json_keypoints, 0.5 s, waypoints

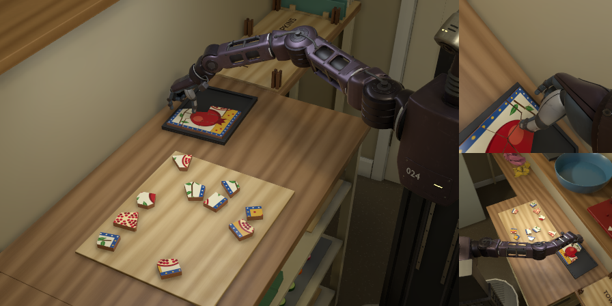R 146 -771 60, -2 -1 -100, 47 -88 0, 38, tips 12 4 105, 13 73 106, 6 36 62, -8 34 55, -18 33 48. Base. Camera 1232 467 1138, -57 -55 -60, -70 72 1
{"arm": {"points": [148.7, -769.5, 180.1, 132.6, -745.4, 60.1, 160.0, -796.3, 60.1], "thumb": [12.4, 4.4, 104.8], "index": [12.5, 73.3, 105.8], "middle": [5.6, 36.3, 61.9], "ring": [-8.4, 33.9, 54.9], "little": [-18.5, 33.1, 47.6]}, "base": [0.0, 0.0, 0.000]}

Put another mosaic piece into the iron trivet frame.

{"arm": {"points": [272.3, -680.8, 182.4, 239.9, -680.9, 63.2, 291.8, -707.7, 63.4], "thumb": [12.3, 4.5, 104.8], "index": [12.5, 73.5, 105.8], "middle": [5.6, 36.5, 61.4], "ring": [-8.4, 34.1, 54.6], "little": [-17.9, 33.0, 50.1]}, "base": [0.1, 0.0, 0.000]}
